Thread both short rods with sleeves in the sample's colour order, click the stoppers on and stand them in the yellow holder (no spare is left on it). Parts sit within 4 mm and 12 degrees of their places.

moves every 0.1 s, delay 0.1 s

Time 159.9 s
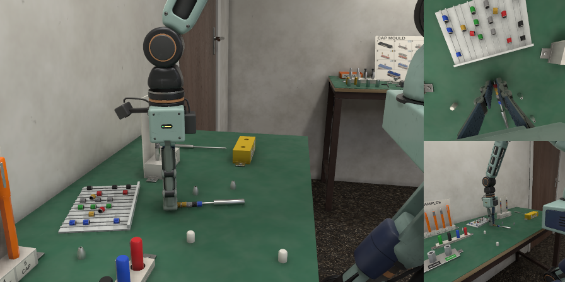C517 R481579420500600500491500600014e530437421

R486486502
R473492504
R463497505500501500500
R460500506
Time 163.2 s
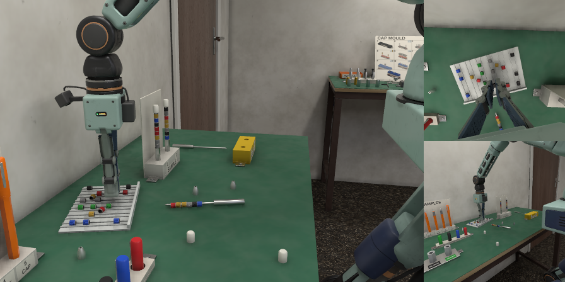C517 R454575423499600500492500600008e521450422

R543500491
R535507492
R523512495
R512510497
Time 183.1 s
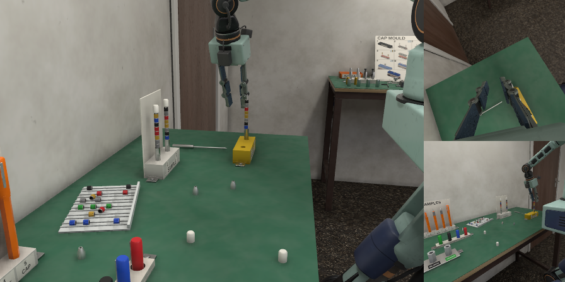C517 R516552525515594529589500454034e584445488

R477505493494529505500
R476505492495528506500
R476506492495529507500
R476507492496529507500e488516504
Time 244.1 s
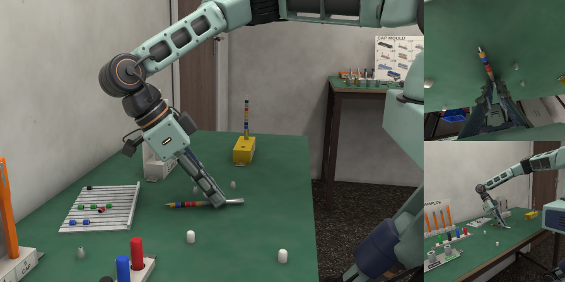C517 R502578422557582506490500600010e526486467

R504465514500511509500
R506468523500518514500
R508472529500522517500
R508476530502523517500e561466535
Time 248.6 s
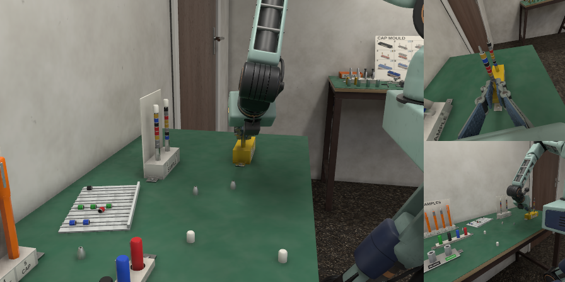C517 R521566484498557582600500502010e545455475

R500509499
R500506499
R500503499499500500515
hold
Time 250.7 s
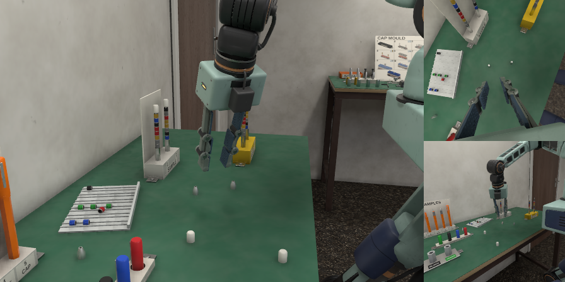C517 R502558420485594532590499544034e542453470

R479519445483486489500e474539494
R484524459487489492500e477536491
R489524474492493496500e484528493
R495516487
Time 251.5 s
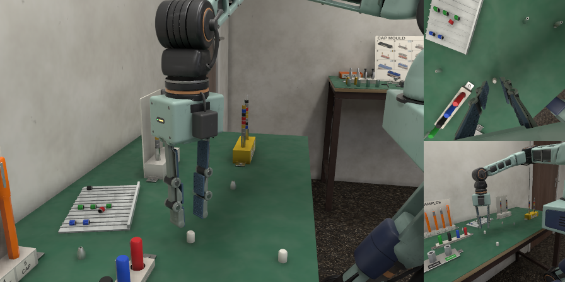C517 R491570390500600500575500566034e528472465

hold
hold
R501510499500500500494
R501518498
R500520498
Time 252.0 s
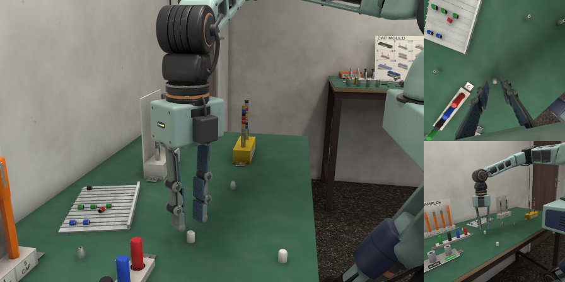C517 R492571390500600500575500566031e528473465

R500516500
R500510500
R501505499500500500472
hold
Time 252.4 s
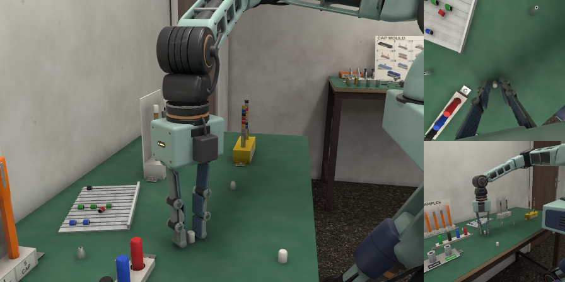C517 R492579390500600500575500566026e526476464

R500500500
hold
hold
hold
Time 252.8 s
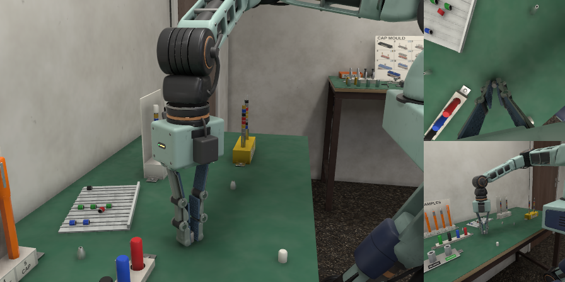C517 R492579390500600500575500566012e526477464

R500497501
R501484503e506494507
R502469509
R506462525
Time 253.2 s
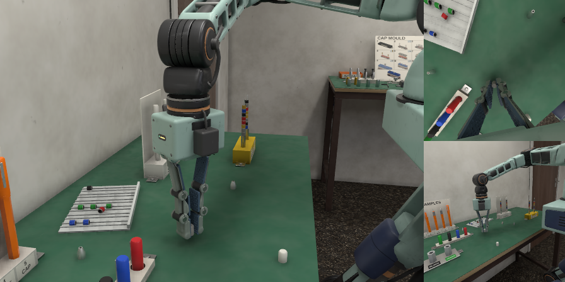C517 R492574391499600500575500566012e527475465

R509463540e534478531
R511466550e542482536
R512469555e547482535
R513473556e548486532
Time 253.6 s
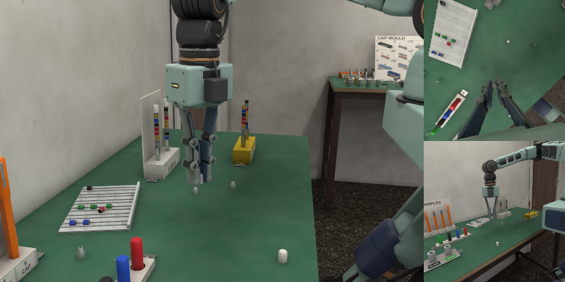C517 R495560405499600500575501566012e541466477

R513476557e549489528
R512477557e549491524
R513477558e549493520
R513478558e547495516
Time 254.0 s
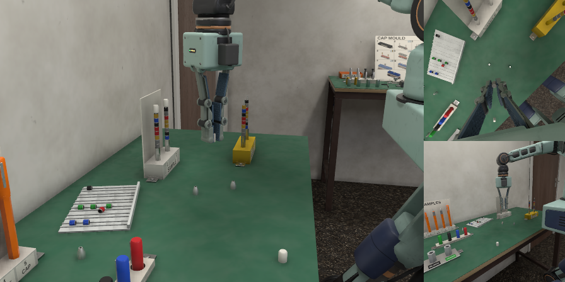C517 R501547433499600500575501566012e563461490

R513478559e545497512
R512478559e542498509
R513480558e537499506
R514481559501500499500e535500505
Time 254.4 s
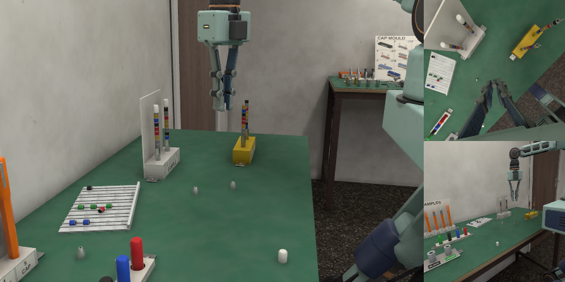C517 R507538458499600500575501566012e584460496

R514483559e532501503
R515487560e529503502
R516492560e525505502
R518501559e523509503
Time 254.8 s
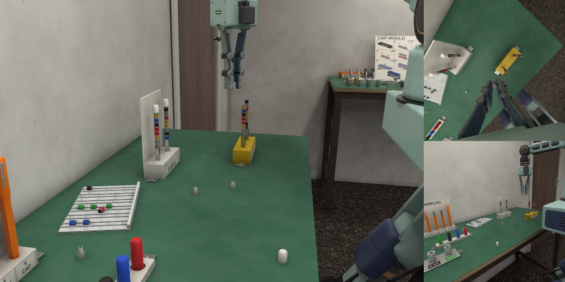C517 R514531484500600499575501566012e599461498

R519509555e520510503
R516513543e515511503
R512512530
R507508516
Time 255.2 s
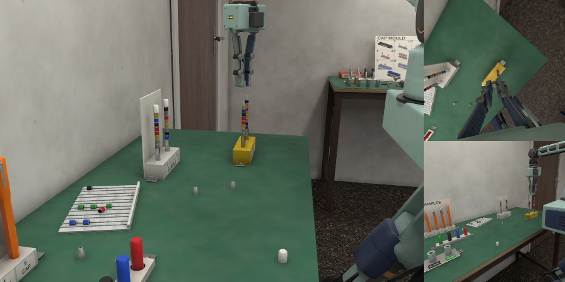C517 R521534505500600499575501566012e608465499

R503503507
R500501502
hold
hold
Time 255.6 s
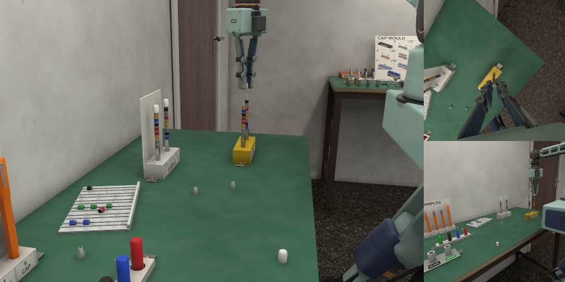C517 R522536508500600500575500566012e610467500

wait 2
R502503494
R505506490
R504507492
R502507498
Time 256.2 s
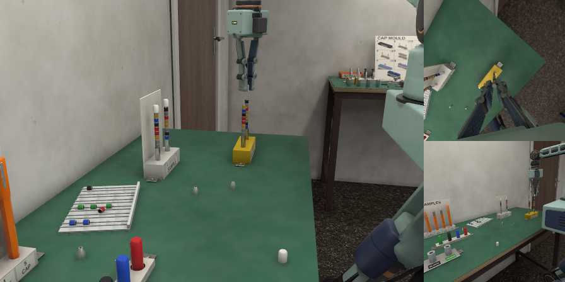C517 R523537506500600501575500566012e611467499

R500507500
R500507500
hold
hold
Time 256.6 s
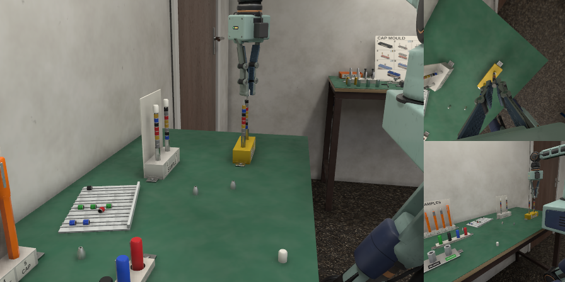C517 R524540505500600500575500566012e612468500

hold
R500504500
R500508500
R500508500
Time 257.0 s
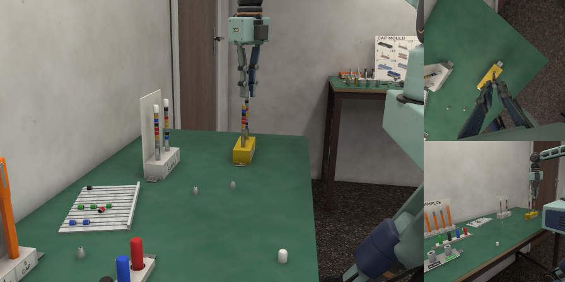C517 R524542505500600500575500566012e612468500

R500506500
R500502500
R501498500
R501494500
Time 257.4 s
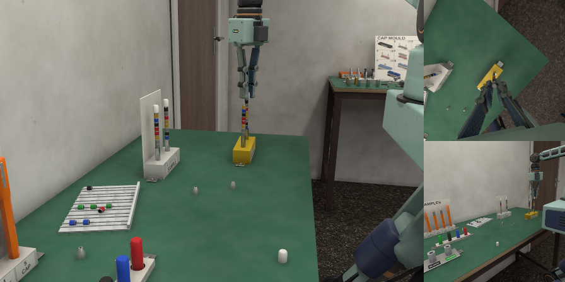C517 R523542505500600500575500566012e611468500

R500492500
hold
R500498500
hold
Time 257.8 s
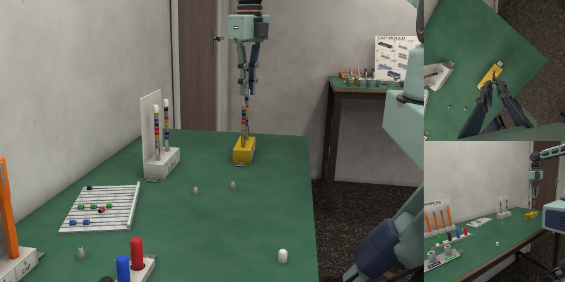C517 R524540505500600500575500566012e612467500

R500499500
hold
hold
R500508500e499507502
R500515500
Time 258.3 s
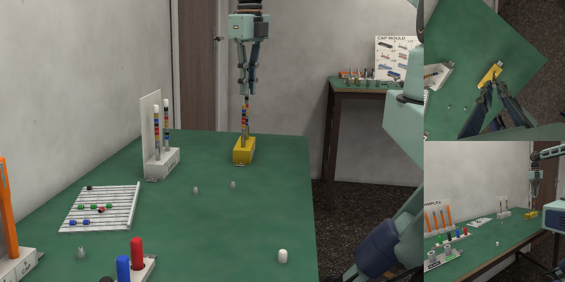C517 R524540505500600500575500566012e612467500

R500514500
R501510500
R501505501
R501498501
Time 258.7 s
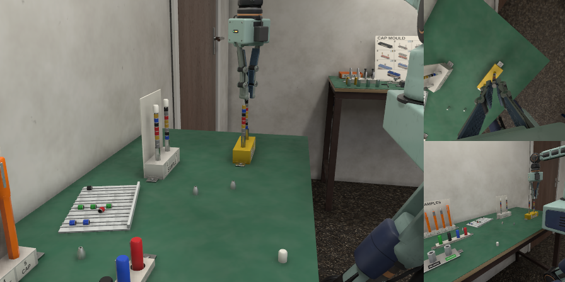C517 R523542505499600501575500566012e611469500

R500494500
R500492499
R500494500
R500497500
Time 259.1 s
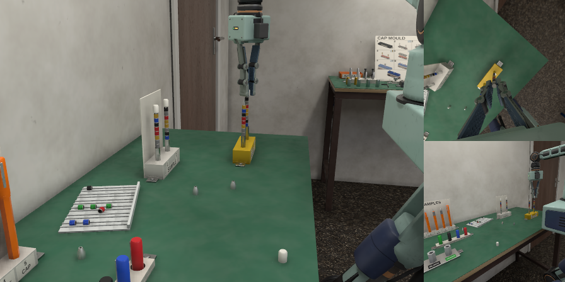C517 R524540505500600500575500566012e612468500

hold
R500499500
hold
hold
R500504500
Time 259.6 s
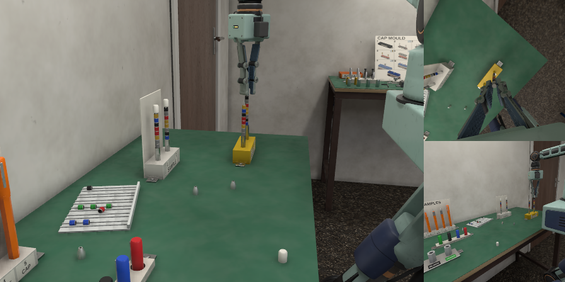C517 R524539505500600500575500566012e612467500

R500507500
R500506500
R500503500500500500516
hold
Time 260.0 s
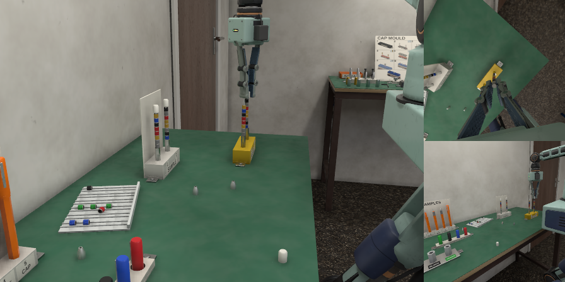C517 R524541505500600500575500566012e612468500

hold
hold
R500500500
hold
hold
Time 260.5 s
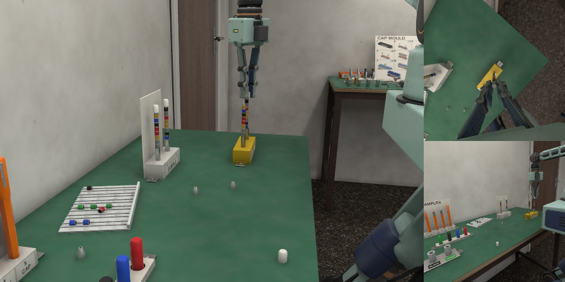C517 R524542505500600500575500566012e612468500

hold
hold
hold
R500483496500500500506
R500468488e500487496
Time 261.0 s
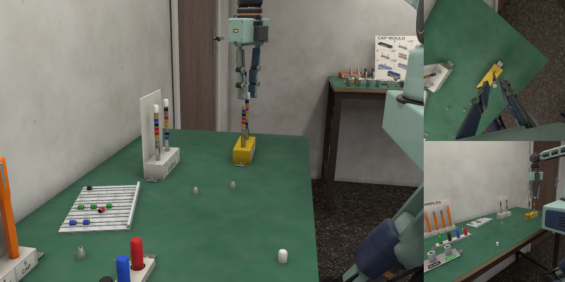C517 R524542505500600500575500566028e612468500

R500471468
R500484448
R499496438
R499505434
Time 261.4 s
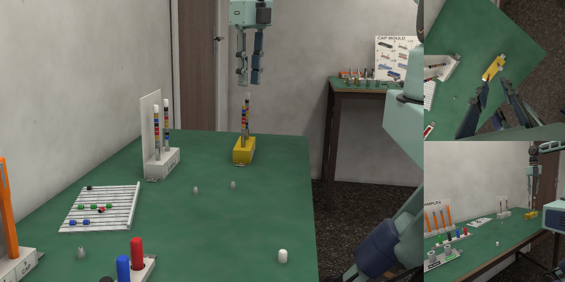C517 R524531492500600501575500566034e612461498

R499512435e483494499
R499515434e477496500
R498516435e471495499
R498516435e465494498
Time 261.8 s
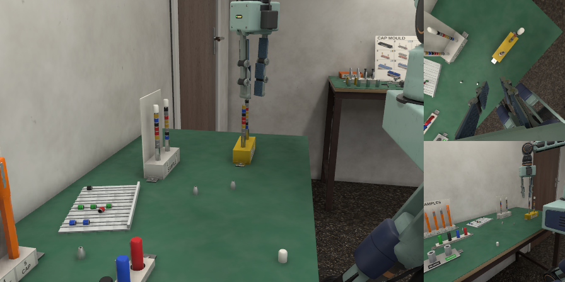C517 R523535464500600502575499566034e604457496

R499517435498500500500
R499518435
R499518436
R500519436e444496483
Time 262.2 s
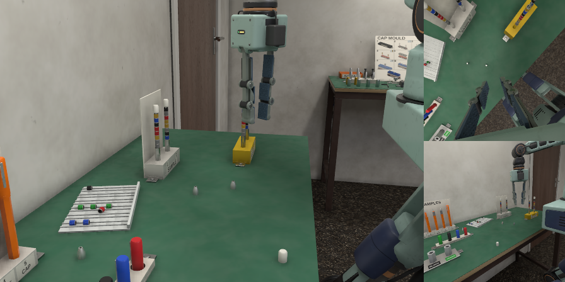C517 R523542437500600501575499566034e586453493

R500520437e441499478
R501521436e438500470
R503523437e438502464
R506525439e440506459
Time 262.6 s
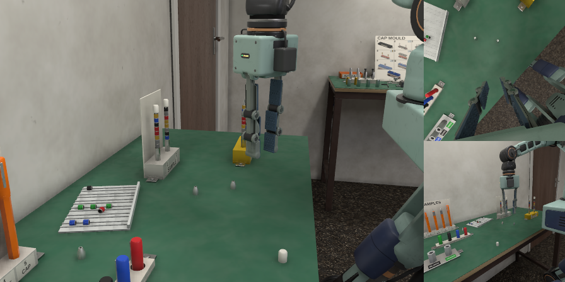C517 R523550409500600501575499566034e560451483

R507530442e443511455
R508533446e448516454
R507530458e460518462
R505524472
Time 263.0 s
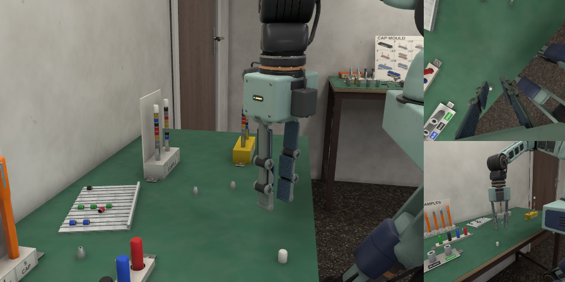C517 R526563385500600501575499566034e534455463

R503515485
R501506494
hold
R500501499
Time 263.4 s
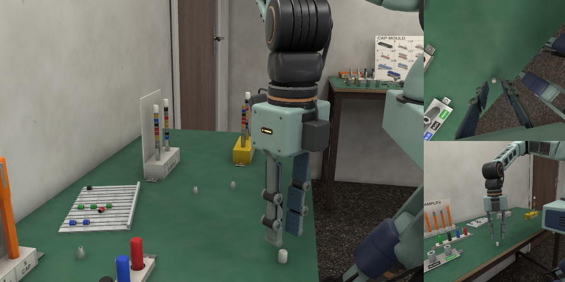C517 R527570377500600501575499566034e527459455

hold
hold
hold
R500509499500500500494
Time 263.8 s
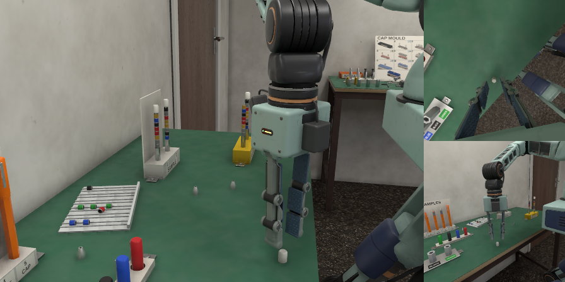C517 R527570377500600500575500566034e527459454

R499517499
R499519499
R500516500
R500511500
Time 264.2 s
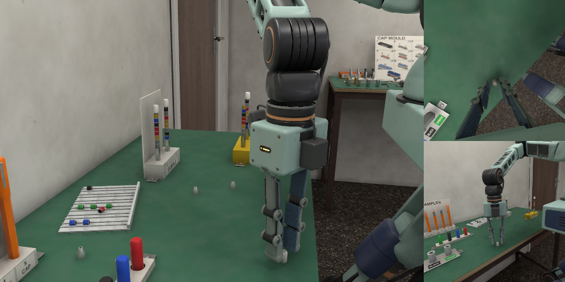C517 R527576376500600500575499566028e524463453

R500505499500500500472
R500501500
hold
hold
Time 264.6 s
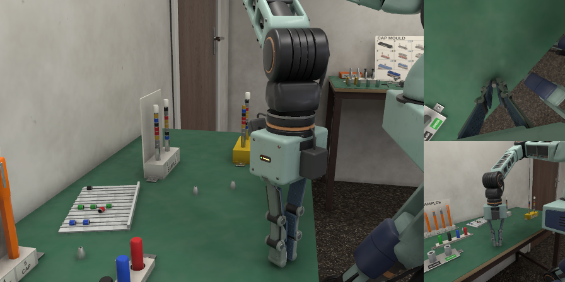C517 R527579376500600500575499566012e523464452

hold
hold
R500497501e501501504
R499483503e508491509
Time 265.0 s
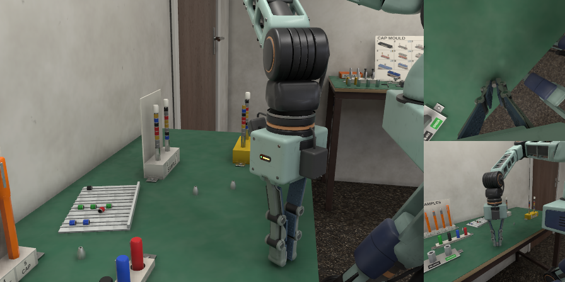C517 R527579376500600500575499566011e523464452

R498468509e518479516
R496461526500500500500e532473532
R493461543e545474545
R492465554e554480550
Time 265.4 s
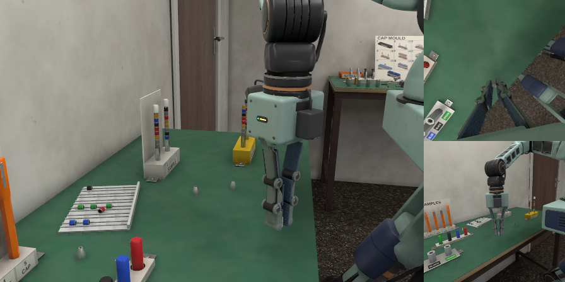C517 R525565384500600500575500566011e531457460

R492470558e558487547
R493475560e560492542
R494478562e560496537
R495480562e558500530
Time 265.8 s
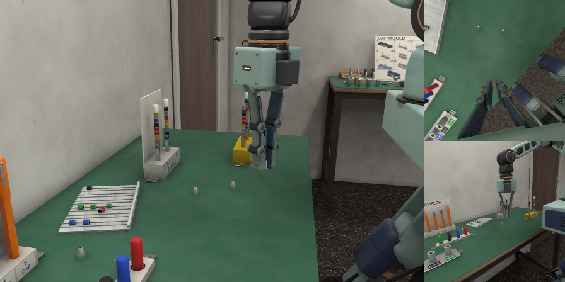C517 R522552409500600499575501566011e556451481

R495481564e557502525
R496482564e554504519
R497482563e548505514
R496482564e543506510
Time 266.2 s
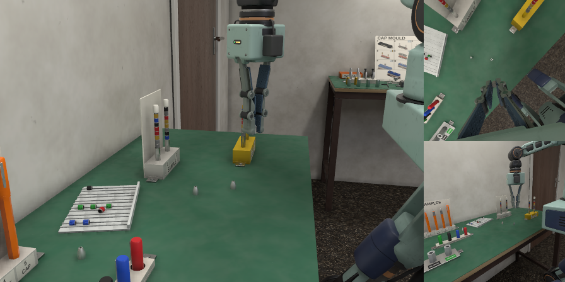C517 R520545432500600499575501566011e582452492

R496483565e537507507
R497485564e531507505
R497487565e525507504
R497491564e518508503
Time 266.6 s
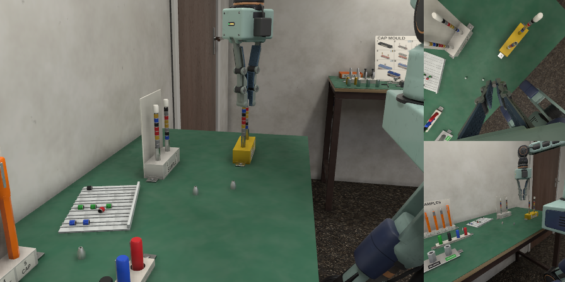C517 R519537463500600499575501566011e599456496

R497495563e513509503
R499500550e507508503
R499503537e504507503
R500504521
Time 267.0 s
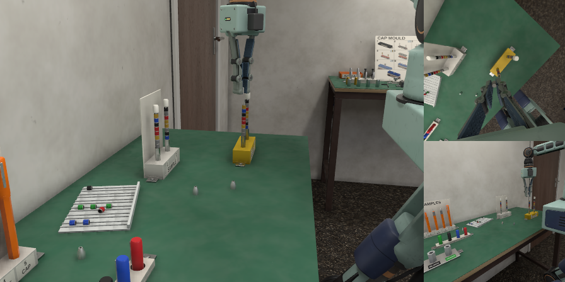C517 R518535487500600499575501566011e605460497

R500502509
hold
hold
hold
hold
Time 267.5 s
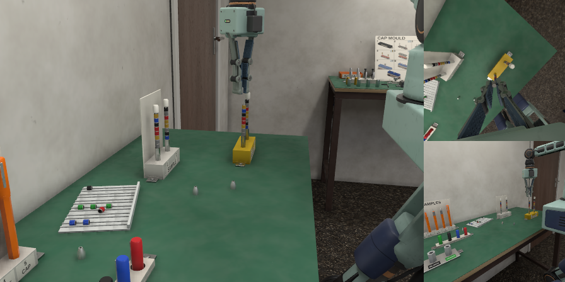C517 R518536491500600500575500566011e606461498

hold
R504503495
R508506491
R507507493
R502507498
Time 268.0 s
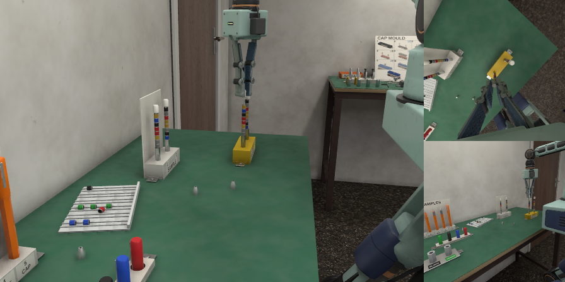C517 R520538488500600500575500566011e607461498

R500507500
R500506500
R500504500
hold
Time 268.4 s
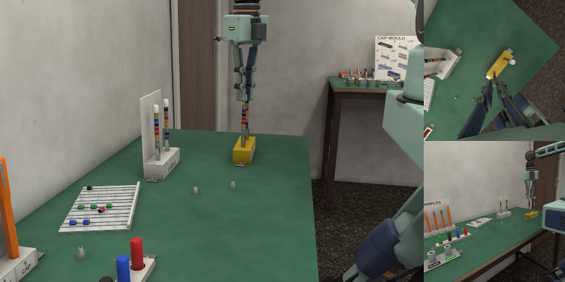C517 R520540488500600500575500566011e608462498

hold
hold
R500505500
R500509500
R500508500
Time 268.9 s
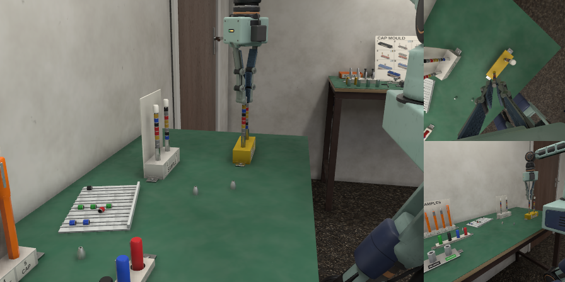C517 R520542488500600500575500566011e607462498

R500507500
R500503500
R500498500
R500495500
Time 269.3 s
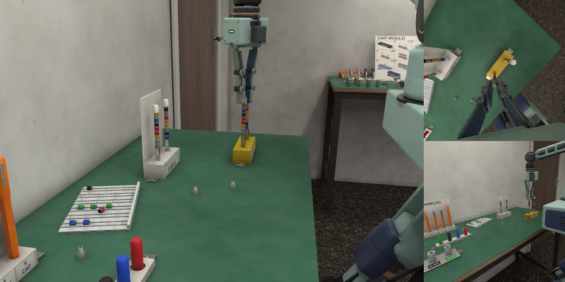C517 R520542488500600500575500566011e607462498

R500493500
R500494500
hold
hold
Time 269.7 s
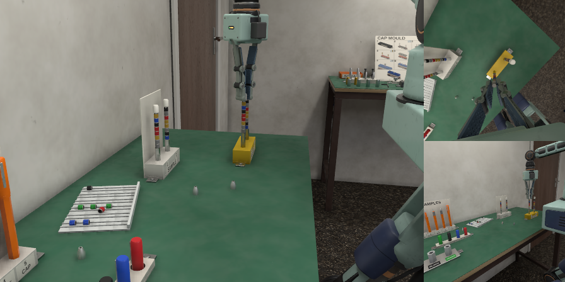C517 R520539488500600500575500566011e607461498

hold
R500504500
R500507500
R500506500
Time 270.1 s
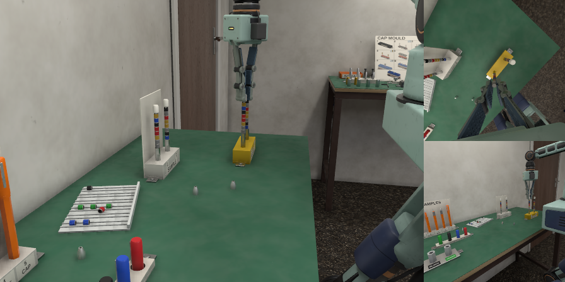C517 R520541488500600500575500566011e607461498

R500502500500500500517
R500501500
hold
hold
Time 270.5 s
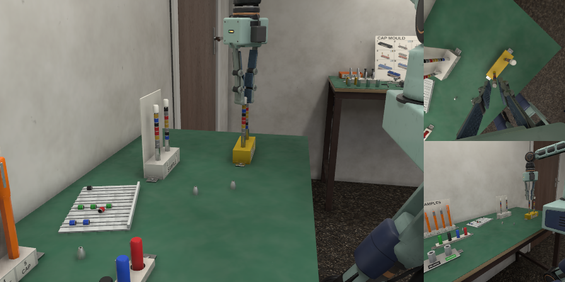C517 R520542488500600500575500566027e607462498

hold
hold
R500485500e501496498
R501470499500500500522e503490496
R506462495e507484493
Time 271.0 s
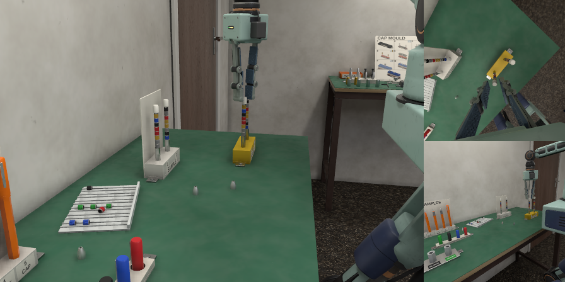C517 R520537488500600500575500566028e607461498

R511463491e511482491
R513472489
R512485489
R507494494
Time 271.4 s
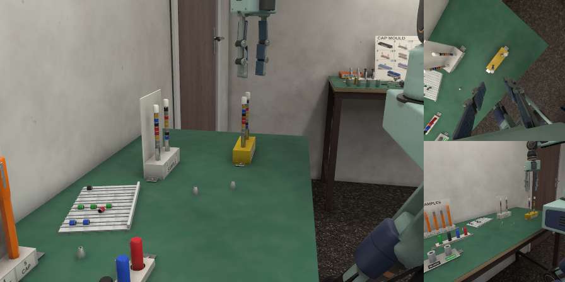C517 R525524484499600500575500566050e612455494

R503498498
hold
R500501500
hold
